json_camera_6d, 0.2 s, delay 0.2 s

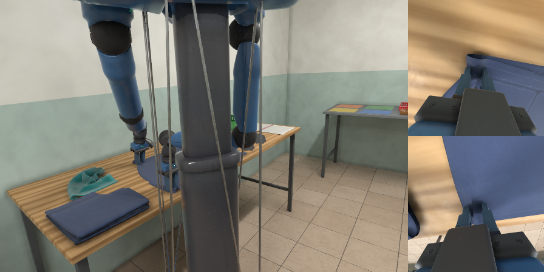R -142 226 1091, 5 96 26, 64 -23 73, 27. L -372 148 1425, -10 92 37, 64 -23 74, 25. Base. Camera 505, -5 -97 -26
{"right": {"position": [-0.142, 0.226, 1.091], "rotation": [-0.768, -0.132, 0.627, 0.639, -0.229, 0.734], "gripper": 0.027}, "left": {"position": [-0.372, 0.148, 1.425], "rotation": [-0.766, -0.307, 0.565, 0.635, -0.228, 0.738], "gripper": 0.025}, "base": [0.000, 0.000, 0.000]}

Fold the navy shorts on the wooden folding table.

{"right": {"position": [-0.138, 0.227, 1.094], "rotation": [-0.768, -0.128, 0.628, 0.639, -0.231, 0.734], "gripper": 0.015}, "left": {"position": [-0.370, 0.149, 1.428], "rotation": [-0.766, -0.307, 0.565, 0.635, -0.228, 0.738], "gripper": 0.015}, "base": [0.000, 0.000, 0.000]}
